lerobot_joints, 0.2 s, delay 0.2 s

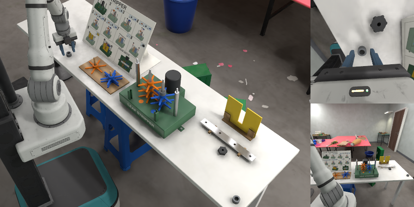R joints -61 26 123 0 32 151, 268 381 30, 0 0 -100, 100 1 0, 46. Torso joints 431. Base. Camera -46 -1087 1252, 33 57 -75, 87 -49 1
{"j1.pos": -61.4, "j2.pos": 25.9, "j3.pos": 122.7, "j4.pos": -0.2, "j5.pos": 31.5, "j6.pos": 150.9, "grip.pos": 42, "t1.pos": 430.7, "forward.pos": 0.0, "left.pos": 0.0, "turn_left.pos": 0.0}

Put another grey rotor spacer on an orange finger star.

{"j1.pos": -61.3, "j2.pos": 27.1, "j3.pos": 122.8, "j4.pos": -0.2, "j5.pos": 30.1, "j6.pos": 150.7, "grip.pos": 42, "t1.pos": 430.8, "forward.pos": 0.2, "left.pos": 0.0, "turn_left.pos": 0.0}
